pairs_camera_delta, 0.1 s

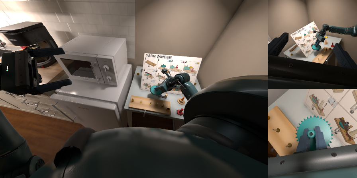R 171 -8 662, -40 22 89, 65 -61 45, 14. L -223 -72 279, 89 -29 35, 39 88 -27, 110. Base. Head -28 49. Camera 1421, 0 -66 -75

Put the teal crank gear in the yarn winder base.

R: position x=-71 y=+30 z=-13 rotation rx=-2.0 ry=-10.3 rz=-10.9 grip=-14 | L: position x=+0 y=+0 z=+0 | base forward=+0 left=+0 turn_left=+0.0
